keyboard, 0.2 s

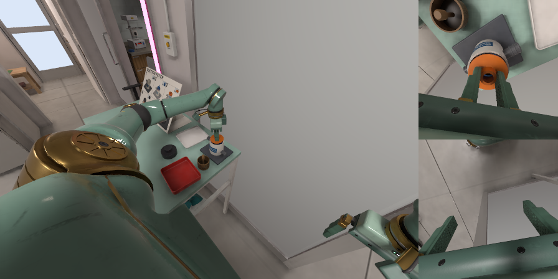R 336 413 59, 0 100 0, -66 0 75, 110. L 36 465 519, 7 100 0, 1 0 100, 24. Base. Head 49 43. Camera 579, 0 68 73, 100 0 0

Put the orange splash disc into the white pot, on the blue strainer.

L> f4 s1 x24
